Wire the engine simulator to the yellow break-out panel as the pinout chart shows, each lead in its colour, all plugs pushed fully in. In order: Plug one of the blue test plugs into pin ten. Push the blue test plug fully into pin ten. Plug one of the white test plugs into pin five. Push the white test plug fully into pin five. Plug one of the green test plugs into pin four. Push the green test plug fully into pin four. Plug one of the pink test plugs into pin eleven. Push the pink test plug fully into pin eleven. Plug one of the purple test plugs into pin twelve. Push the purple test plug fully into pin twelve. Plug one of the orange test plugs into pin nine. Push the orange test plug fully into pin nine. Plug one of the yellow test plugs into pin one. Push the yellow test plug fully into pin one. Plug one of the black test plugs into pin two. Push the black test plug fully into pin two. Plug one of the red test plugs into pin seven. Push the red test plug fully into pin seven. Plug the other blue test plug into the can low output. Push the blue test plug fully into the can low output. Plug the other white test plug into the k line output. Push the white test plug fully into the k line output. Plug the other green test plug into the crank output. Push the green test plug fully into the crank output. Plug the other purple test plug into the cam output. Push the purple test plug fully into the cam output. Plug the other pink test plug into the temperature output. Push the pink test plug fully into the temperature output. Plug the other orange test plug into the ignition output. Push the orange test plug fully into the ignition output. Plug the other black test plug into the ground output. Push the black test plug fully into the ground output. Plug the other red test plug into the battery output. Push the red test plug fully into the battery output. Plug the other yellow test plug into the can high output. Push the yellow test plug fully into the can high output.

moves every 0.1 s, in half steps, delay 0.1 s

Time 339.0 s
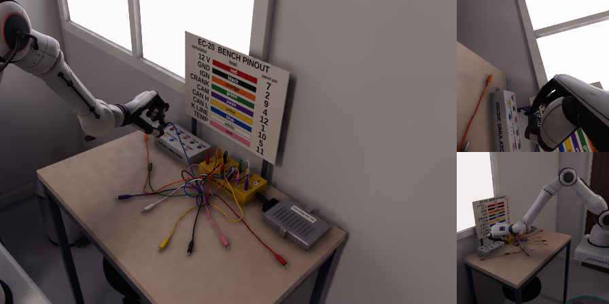C534 R457663524569565531488467594000t524554655i527580658m509564589r486561579l469559573e406551405

R507506517477466468500
R514512518480470471500
R521516516486476478500t506525485i504476483
R521518514489484486500
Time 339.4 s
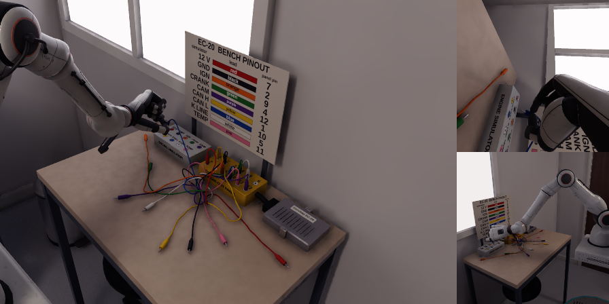C534 R460666529575554538463487592000t524554655i527580657m509564589r486561579l469559573e409554408

R518516509495490493500
R511512504
R504504501500498500500
Rt504521488i503480487m500500499r500501499l500501499
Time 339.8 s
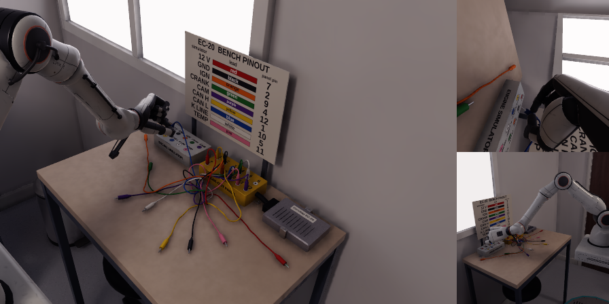C534 R462669531576552540458492590000t525554655i527580657m509564589r486561579l469559573e412557409

Rt504517490i503484489m500501497r500502498l500501498
Rt503513493i501488492l500501498
Rt502511494i499489493m500500499
Rm500500501r499500500l501500501
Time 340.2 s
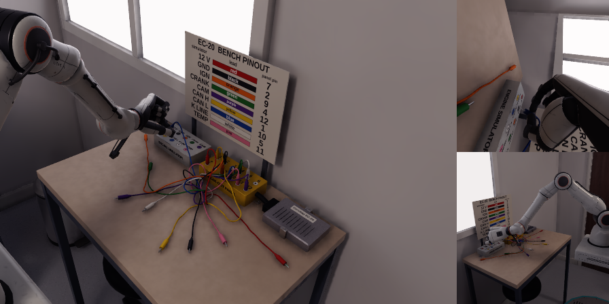C534 R462669531575552540458492590000t527553655i527580656m509565586r486562578l468560570e412557409

hold
Ri502490495m500500502r500499501l501499501
R501496496
R501490496
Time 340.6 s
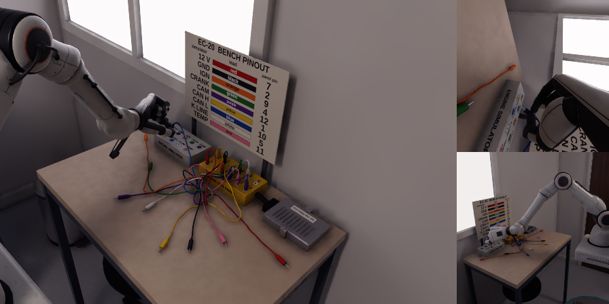C534 R462668531575552540458492590000t528553655i527580656m509565588r486561579l468560572e412557409

R500484498
R499472496500502502500
R497460494503504504500
R490452490504510511500t500513493i501489494
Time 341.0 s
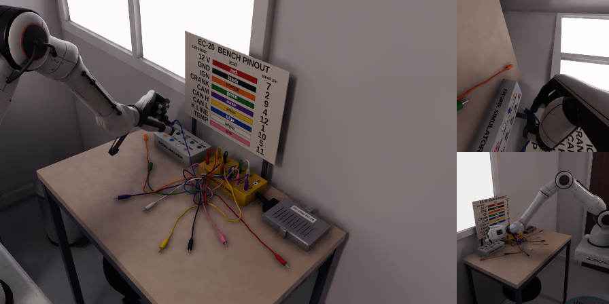C534 R462663530575553539459490591000t528553655i527580656m509565589r486561579l468559572e411553407

R483456485506516519500t500512493i501490494
R477464478509524527500t500515492i502487493
R473478475511532535500t501517490i503485491l501500501
R472496473512536539500t501520489i503483490
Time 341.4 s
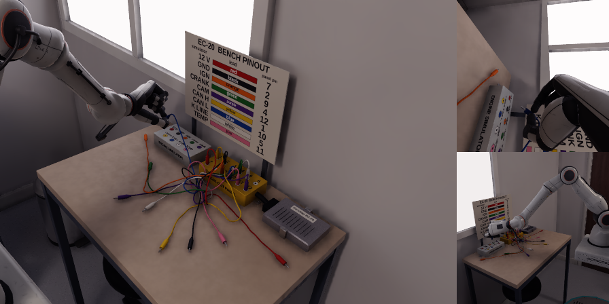C534 R458657527571563532474480595000t527553655i526580656m509565589r486561579l468559572e408549403

R470510471512538540500t502522487i504481488
R470518469512538540500t502525485i505478486
R470518469512538540500t502526484i505477486
R472520469512538540500
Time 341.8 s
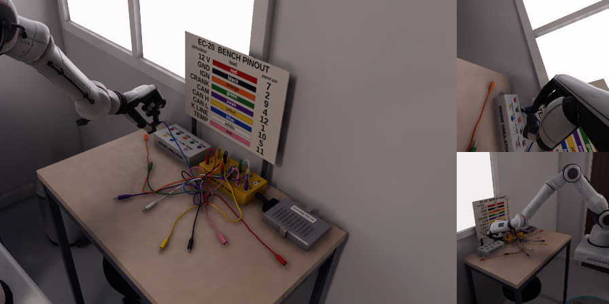C534 R450661519553583520514468594000t527553656i526580656m509565589r486561579l469559572e403545400

R471522467512538540500
R468526463512538540500
R466530462512538540500
R463532458512538540500
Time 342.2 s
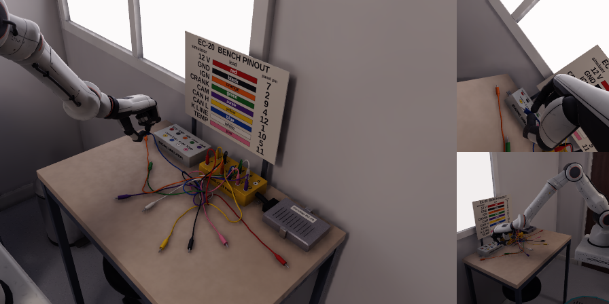C534 R442668512530594517549470582000t527553656i526580656m509565589r486561579l469559572e401544398

R461534457512538540500
R461536455512536540500
R461538455510536541500
R465540458509534537500
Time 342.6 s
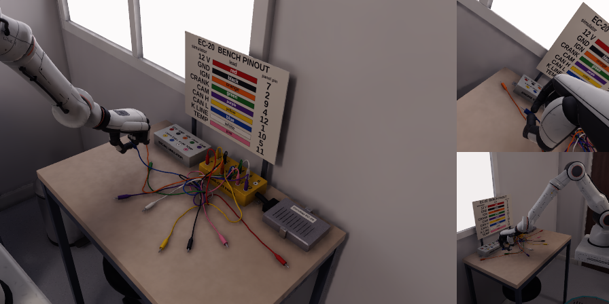C534 R432676503504598521577483561000t527553656i526580656m509565589r486561579l469559572e399542397

R473544465508530533500
R481548475507524527500
R488548482506518521500
R496540489502510512500t501525484i504479487
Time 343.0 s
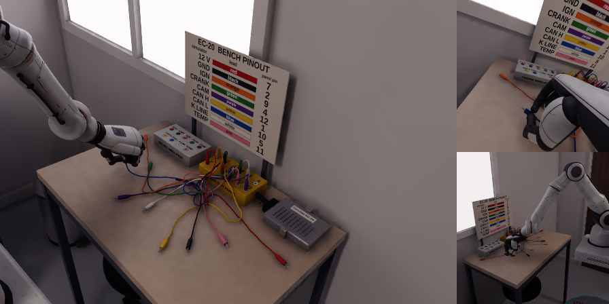C534 R426686498488595528589498545000t527553656i526580656m509565589r486561579l469559572e399545400

R499530496501504506500t501523486i504481489
R502518498t500520487i503483490
R501510496t500516490i502487493m500500499r499501499l500501499
R499508496t499513492i502490495
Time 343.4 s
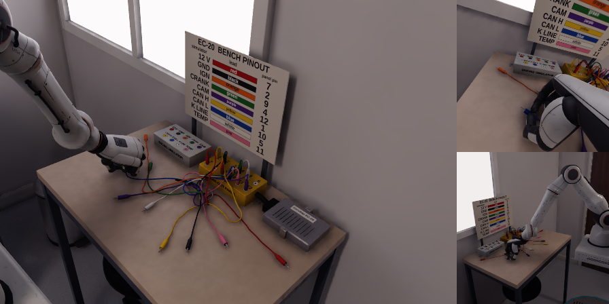C534 R426691498486595528590500543000t527553656i526580656m509565588r486562579l468560572e400547402

R500510498t499510494i501492496r500500499
R502508498t500504498i500497498r500499500l501499501
Rt502498501i499500500m500500501
Rt502497502i500501500
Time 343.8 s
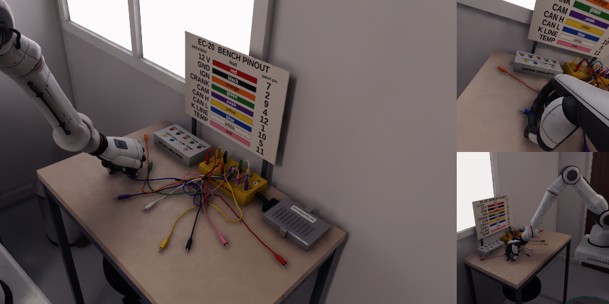C534 R426693498487595528590500543000t526554654i526580656m509565588r485561579l468559572e400548403

Rt501497501i500502500
Rt500497500i500503500
Rt500495500i500505500
Rt500495501
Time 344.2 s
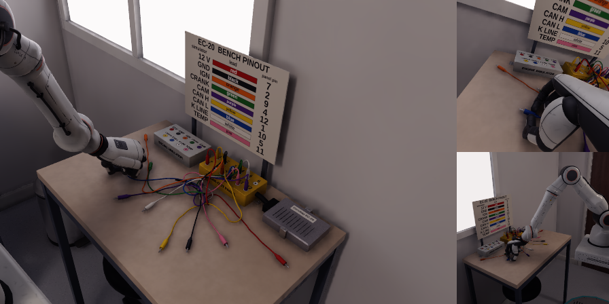C534 R426693498487595528590500543002t527550655i526584656m509565589r485561579l468559572e400548404

Rt500495501i500501500
hold
Rt500497501
hold
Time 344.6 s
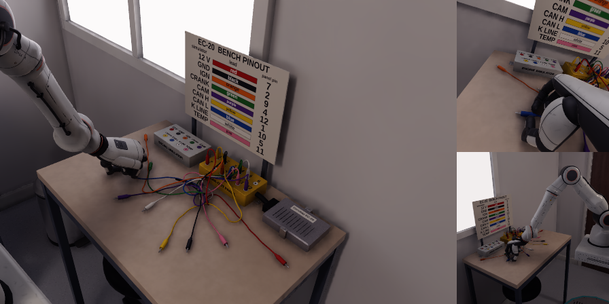C534 R426693498486595528590500543006t527547655i526585656m509565589r485561579l468559572e400548404

hold
Rt499498502
Rt499499502
hold
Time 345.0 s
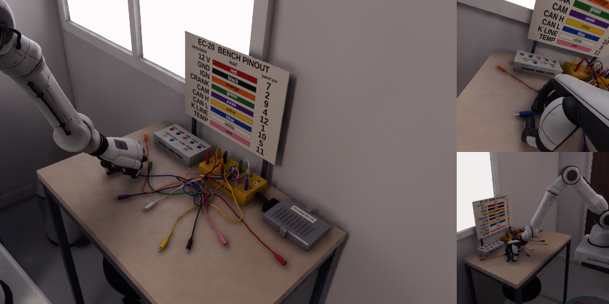C534 R426693498486595528590500543007t527547655i526585656m509565589r485561579l468559572e400548403

Rr501500500l499500500
hold
R500500498t499498501m500499503r501499502l500500502
R500500500500496500500t497498501i499501501m500499508r500495505l501499504
R498500500502490500500t496499500m500499508r499497508l502497508
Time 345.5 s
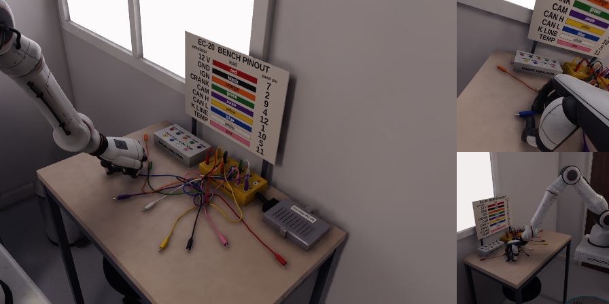C534 R426693498486595528590500544006t527547655i526585656m509564591r487560580l467559573e400548403

R498498502502482502500m500500509l501498505
R498498502502476502500t497499500m500501505r500500503l502497505
R499496504502472502500m500500503r500500503l502498504
R497496505502472502500t498500500m500500503r500500503
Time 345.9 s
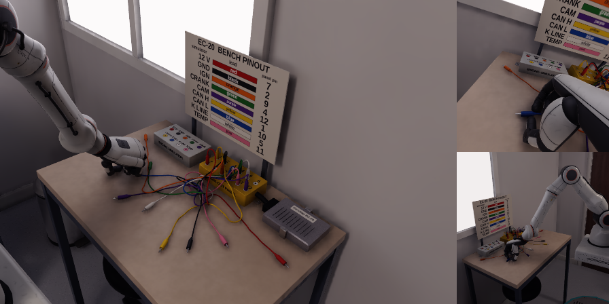C534 R426693499483595527584500554006t524547655i525586657m509563600r486557587l469556580e402548403

R497496507503474504500t499500500r500500503l500500502
R497498507503476504500m500500503r500500503l500501502
R497498507502480502500t501500500r500500503
R496498503502484502500m500499502
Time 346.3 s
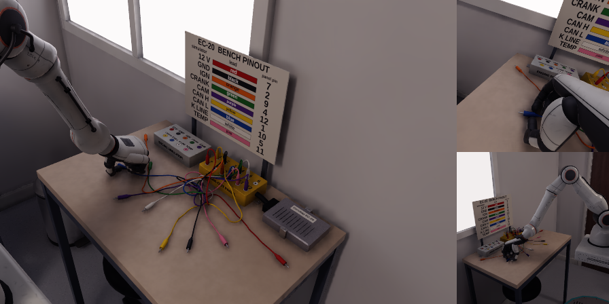C534 R425693500476594523570500571006t522547655i525586657m509563604r486557592l470555584e407548402

R496502501502490502500t501501500
R498504498t501501500
R500506498t501500501
Rt501500501
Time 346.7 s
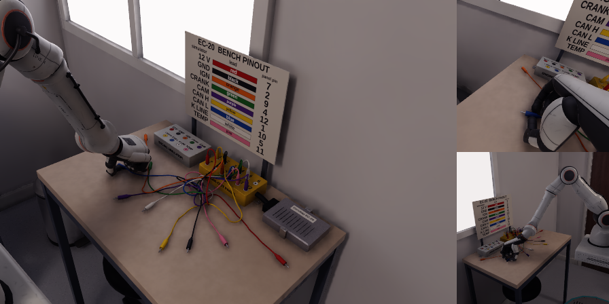C534 R424693501474594523566500575004t524548654i525586657m509562605r486557593l470555585e408549403

Ri500499500
Rt501504501i501495500
hold
Ri500495500
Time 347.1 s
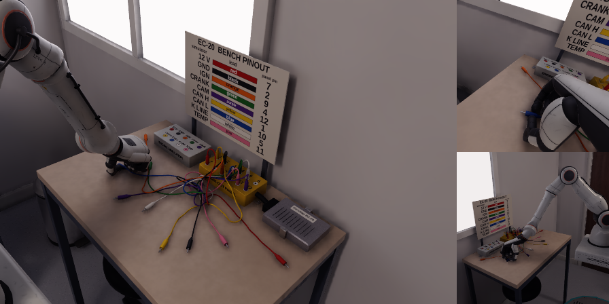C534 R424693501474594523566500575001t525550654i526583656m509562605r486557593l470555585e408549403

Rt500498500i500499500
Rt500508496i501491495m500500498r500500498l500500498
Rt502517491i504483490m500499495r500500496l501500496
Rt503524488i505478487r500500496
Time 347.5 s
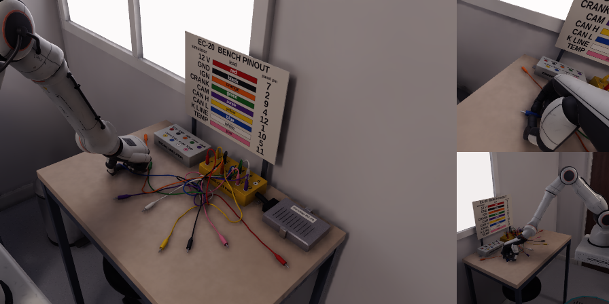C534 R424693501474594523566500575000t525552653i529578655m509562602r486557591l470556582e408549403

Rm500500495r500500496l501501496
Rt503524487i500479487m500500495r500500496l501501496
Ri504479488m500500496r500501496
Rm500500496r500501496l500501497
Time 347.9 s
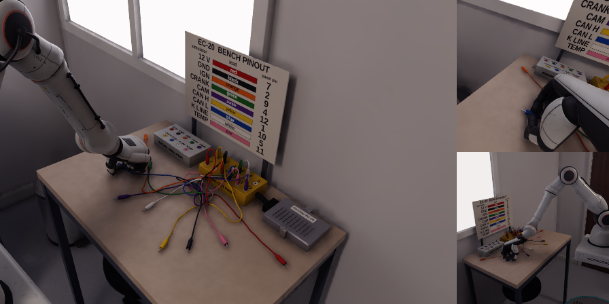C534 R424693501474594523566500575000t525553653i527577655m509561596r486557586l470557578e408549403

Rm500500496r500501496l500501497
Rm500500496r499501496l500501497
Rt504524487m500501497l500501497
Rm500502498r499502498
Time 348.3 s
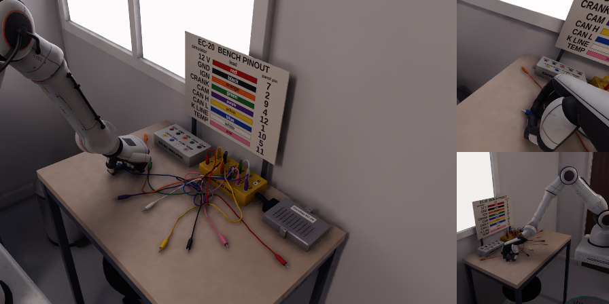C534 R424693501474594523566500575000t525553653i526577655m509561592r486558581l470558574e408549403

hold
Rm500501498r500502499l500501499
R500498498
R500490498
R502474500501498496500
R505458503502494489500t503520490i503483490m500501499r499501499
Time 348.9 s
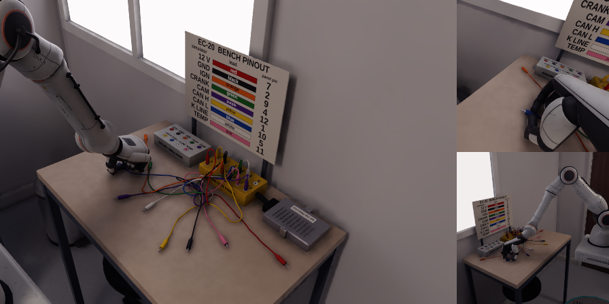C534 R424692501474594523566500575000t525553654i526578656m509564589r486560580l469559572e408548401

R509444506502488481500t503516492i503486492m500502498r499501497l500501498
R512436510503480473500t502511494i501490494m500501498r500501497
R517432513503474465500t502510494i499491495r500501499l500500499
R519438517505472460500t502512494i500490495m500499501l501499501
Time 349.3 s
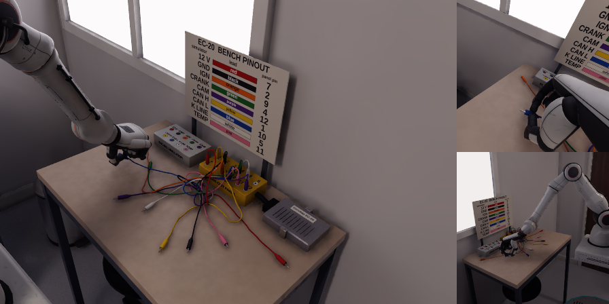C534 R427680503488597523556488582000t525553654i527578656m509565587r486561577l468560570e405542395

R520446519506470458500t503514492i502488493m500499502r500500501
R521454516506468456500t503517491i503485491
R521456516505466454500t503519490i503483490r500500501l501500501
R521458516505466454500t503522488i504481488
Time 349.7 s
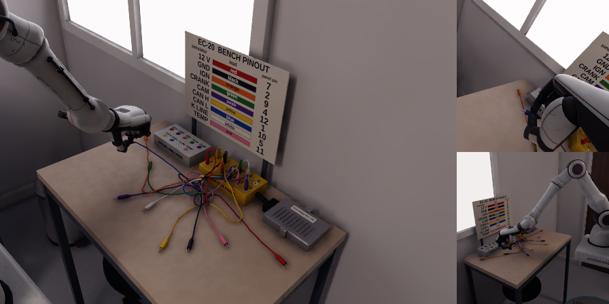C534 R432670507511596526532472590000t525553654i526578656m509564588r486561578l468560571e404540393

R523458516505468454500t504524486i504479486
R523462516506468456500i502478486
R525466515507466454500
R527474515508466456500i505479486
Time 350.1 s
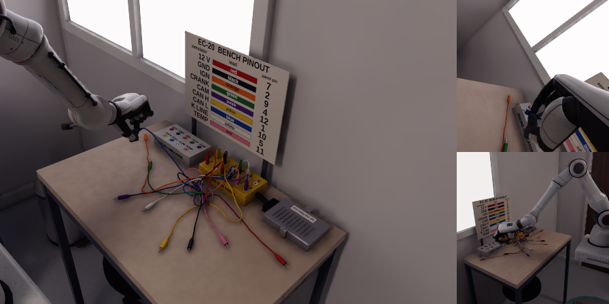C534 R439660513538584537492463592000t525554654i526578656m509564588r486561579l469560572e405539391

R527484515506468456500
R528494517506468456500
R530500517506468456500
R532500516506466456500
